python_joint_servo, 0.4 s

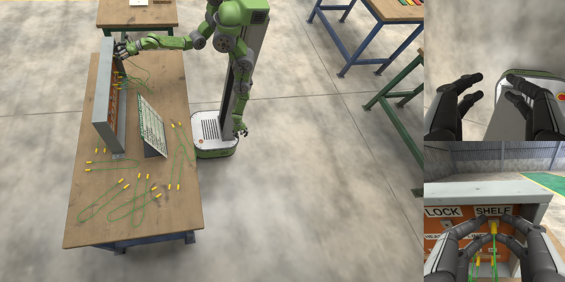R joints -19 -10 42 79 141 49 -77, 688 -66 1114, 95 1 -30, 1 -100 0, 23, tips 18 -20 146, 18 20 147, -18 8 143, -18 -10 143. L joints -17 -45 26 20 0 -21 -153, -147 275 571, -27 11 -96, 96 1 -27, 40, tips 18 28 147, 18 -28 147, -18 -28 147, -18 28 147. Torso joints 821. Base. Camera 344 1157 2112, -14 -48 -87, -99 14 8
right.servo_j([-0.331, -0.169, 0.726, 1.370, 2.458, 0.855, -1.338])
right.gripper.move(0.023)
right.move_thumb(0.018, -0.020, 0.146)
right.move_index(0.018, 0.020, 0.147)
right.move_middle(-0.018, 0.008, 0.143)
right.move_ring(-0.018, -0.010, 0.143)
left.servo_j([-0.296, -0.782, 0.457, 0.348, 0.002, -0.373, -2.670])
left.gripper.move(0.040)
left.move_thumb(0.018, 0.028, 0.147)
left.move_index(0.018, -0.028, 0.147)
left.move_middle(-0.018, -0.028, 0.147)
left.move_ring(-0.018, 0.028, 0.147)
torso.move(0.821)
base.move(0.000, 0.000, 0.000)

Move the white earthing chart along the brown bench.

right.servo_j([-0.347, -0.236, 0.751, 1.433, 2.440, 0.885, -1.342])
right.gripper.move(0.034)
right.move_thumb(0.018, -0.025, 0.146)
right.move_index(0.018, 0.025, 0.147)
right.move_middle(-0.018, 0.026, 0.147)
right.move_ring(-0.018, -0.026, 0.147)
left.servo_j([-0.296, -0.782, 0.457, 0.348, 0.001, -0.372, -2.669])
left.move_index(0.018, -0.028, 0.146)
left.move_middle(-0.018, -0.028, 0.146)
left.move_ring(-0.018, 0.028, 0.146)
